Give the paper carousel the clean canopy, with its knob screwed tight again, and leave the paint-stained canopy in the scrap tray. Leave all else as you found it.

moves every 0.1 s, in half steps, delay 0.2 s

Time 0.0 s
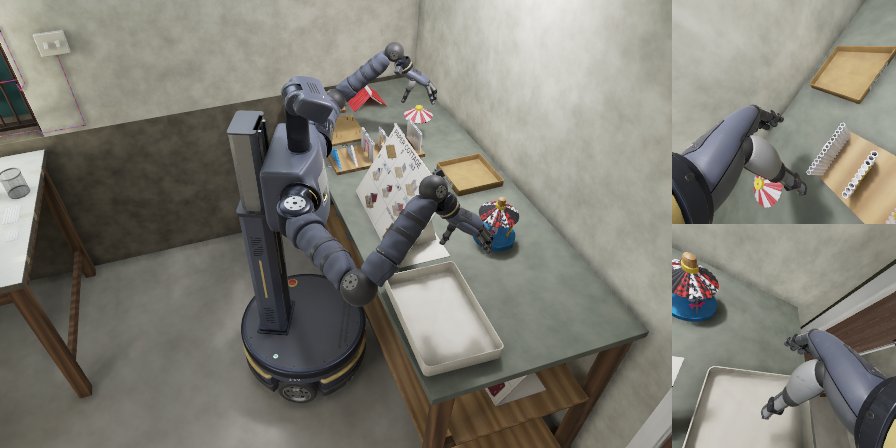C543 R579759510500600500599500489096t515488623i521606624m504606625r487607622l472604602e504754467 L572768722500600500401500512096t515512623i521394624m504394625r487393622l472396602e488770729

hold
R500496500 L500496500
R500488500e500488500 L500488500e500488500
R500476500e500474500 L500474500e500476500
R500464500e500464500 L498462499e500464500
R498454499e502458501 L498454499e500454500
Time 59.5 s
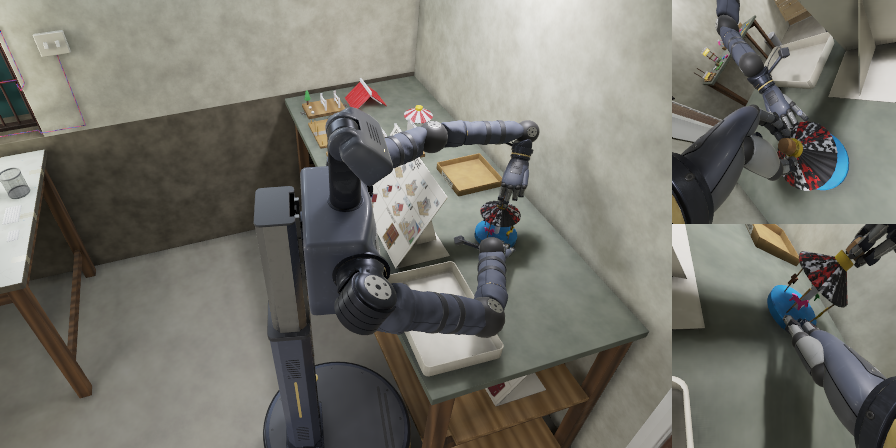C543 R611817539503600504549495587029t556604574i526643597m504653602r482645598l460623585e577752441 L625777576501600499547500588033t515477624i523429625m507429625r490460566l479461559e565721582

hold
hold
L504502504
hold
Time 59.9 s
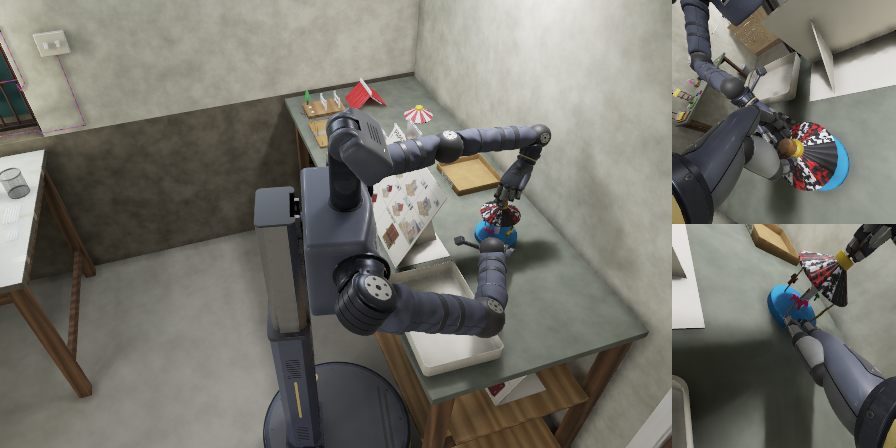C543 R611817539503600504549495587029t556604574i526643597m505653602r482645598l460623585e577752441 L625776576500600500568500573033t515477624i523429625m507429625r490460566l479461559e572721570

hold
Lt500495500i500504500m500505500
L502502502500498500500
Rm500485514 L502500502500496500500t500495500m500506500
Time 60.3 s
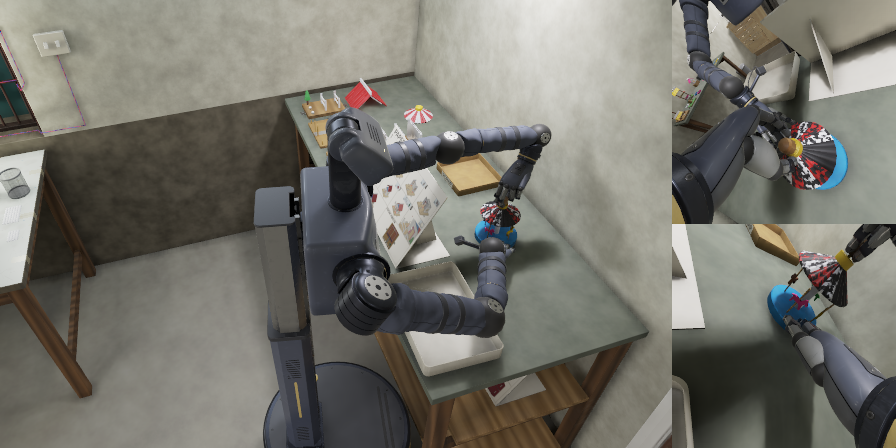C543 R611817539503600504549495587029t556604574i526643597m505653602r482645598l460623585e577752441 L625776576500600500568500573033t515477624i523429625m507429625r490460566l479461559e572721569

L504500502500496500500t500496500i500504500m500506500
L504502502500496500500t500496500m500503499
Lt500496500i500499500m500501499
L502502502500496500500t500501500i500501500m500502499
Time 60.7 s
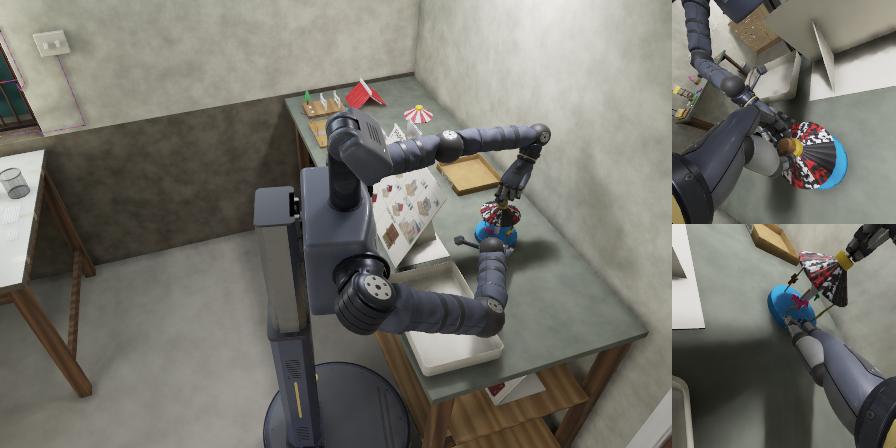C543 R611817539503600504549495587029t556604574i526643597m504653602r482645598l460623585e577752441 L625776576500600500567500574023t515471624i523433625m507434626r490460566l479461559e572721570

Rm500485514 L502502502500492502500t501494498i499504499m499506498r500500499l500499499
L502502502500476500500t501488496i499508498m499510497r500500497l501500498
L502502502500456500500t502483495i499509498m499512496l501500497e458494574
L502502504500428500500t502483495m500509497r500500497l501500497
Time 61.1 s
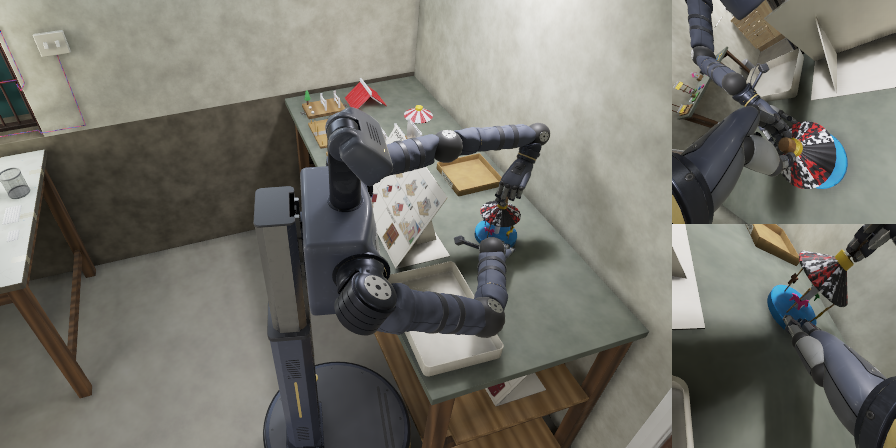C543 R611817539503600504549495587029t556604574i526643597m504653602r482645598l460623585e577752441 L625776576500600501564500577020t515469624i524434625m506434626r490460566l479461559e572721571

L500502502500406500500i499508498r500500497
L500502502500394498500r500500497l500500498e396498612
L500502502500392498500r500500497l500500498
L502502502498392498500m500509496r500500497l500499498
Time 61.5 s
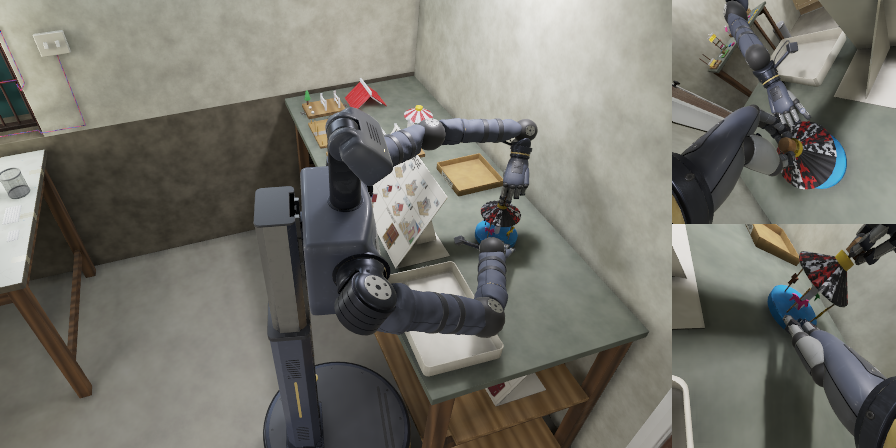C543 R611817539502600504549495587029t556604574i526643597m504653602r482645598l460623585e577752441 L625776576499600501521499598017t515468624i524435625m506437625r490460562l479461556e559720590

L502502500498396498500e414486557
L502502500500406498500r500499498l500499498e431470541
Rm500486514 L502502500500416498500
L504502500498422498500
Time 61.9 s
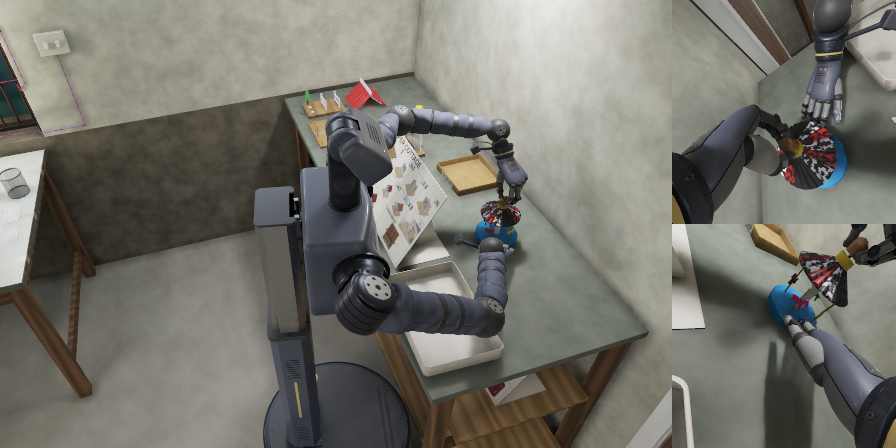C543 R611817539503600504549495587029t556604574i526643597m504653602r482645598l460623585e577752441 L625776576499600501446499584017t515468624i524435625m506437625r491460559l479460553e538718606

L504502500498426500500r499499499l500499499
Rm500485514 L504502500500428500500
L504502500500428500500e502478498
L504502500500426500500t501483494r500499499
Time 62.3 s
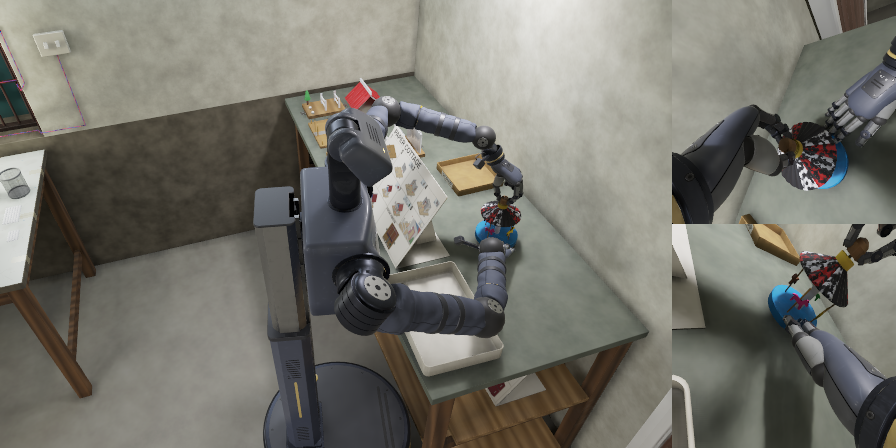C543 R610817539503600504549495587029t556604574i526643597m504654602r482645598l460623585e577753441 L625776576500600500408499540017t515468624i524435625m506437625r490459557l479459552e530713611

Rm500487512 L504502500500424500500
L504502500500418500500
L504502500502406500500e553496473
Rm501486513 L506502503502396500500
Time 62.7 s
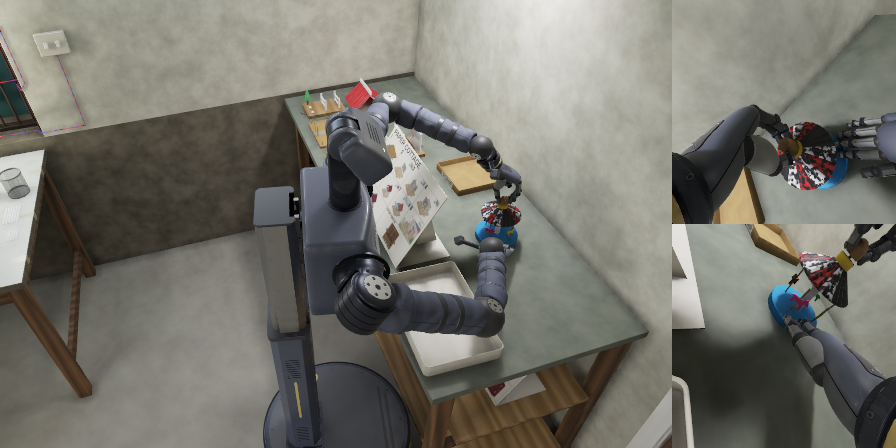C543 R611817539503600504549495587029t556604574i526643597m504653602r482645598l460623585e577752441 L625776576500600500401500488017t515468624i524436625m506437625r490458556l478459551e531710610

L506502503502392500500e577494452
L506502503502392500500
L504500502502392500500e579504438
L504500502500392500500
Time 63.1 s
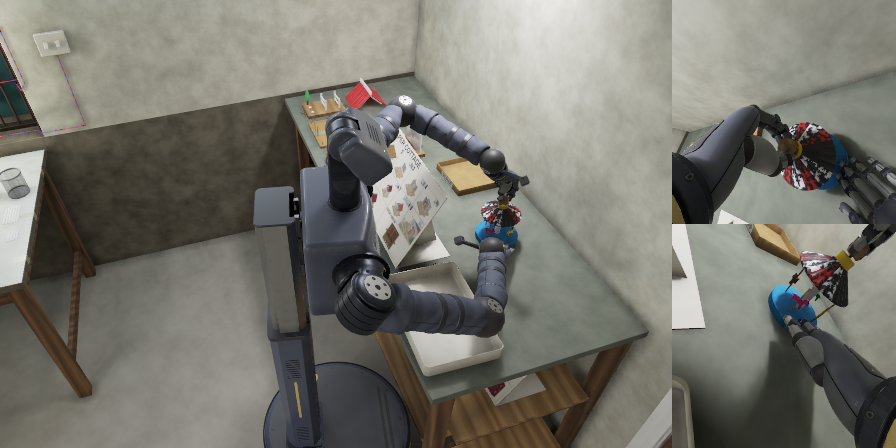C543 R611817539502600504549496587029t556604574i526643597m504654601r482645598l460623585e577752441 L625776575500600500434500425017t514469624i524436625m506437625r490458556l478459551e544710603

L504500504500392502500t504482494m499508497r500499499e565514434
Rm500485514 L502502502500392502500e562512430
Re499502508 L502502502500392502500e556492427
L502502504500392502500e550480425
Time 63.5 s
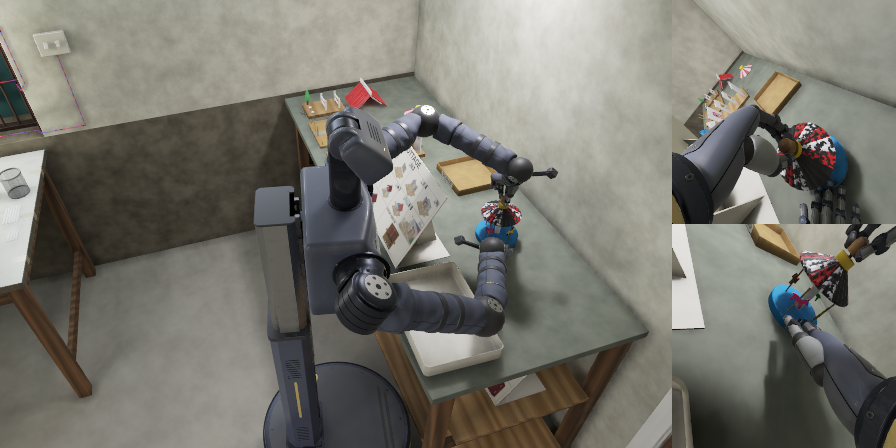C543 R611817539502600504549496587029t556604574i526643597m505654601r482645598l460623585e577752441 L625776576501600500506500400017t513469624i524437625m506437625r490458556l478459551e559712590

L502500504500392502500e546490424
Rm499485514 L502500502500402500500
L500500502500424500500
L500502502498450500500
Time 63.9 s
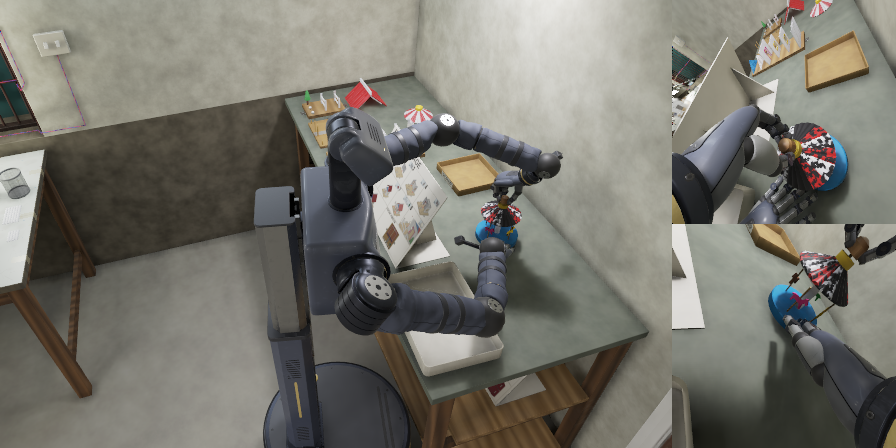C543 R611817539502600504549496587029t556604574i526643597m505654601r482645598l460623585e577752441 L626776576500600501575501434017t514469624i524436625m506437625r490457556l478459551e570710575

Rm499484514 L500500502498476500500
hold
L500498502
Rm499484515
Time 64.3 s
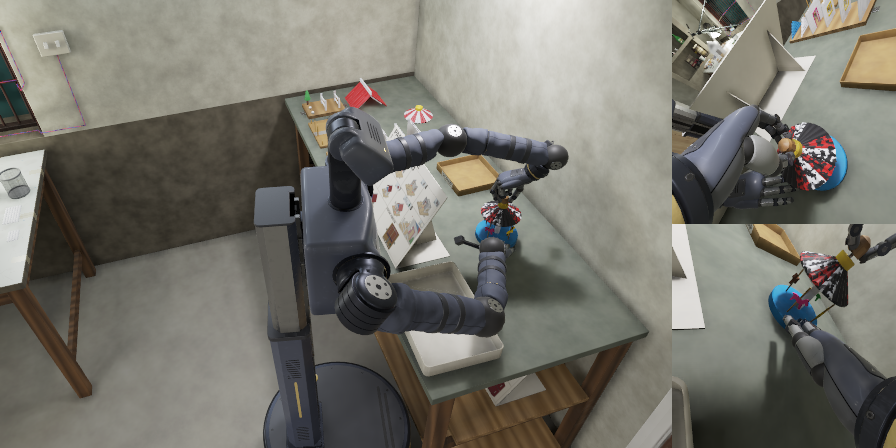C543 R611817539502600504549496587029t556604574i526643597m505654602r482645598l460623585e577752441 L626775576500600501595500468017t514469624i524436625m505437625r490457556l478459551e573714569

hold
hold
hold
hold
Re499500510 L502498502e503492494
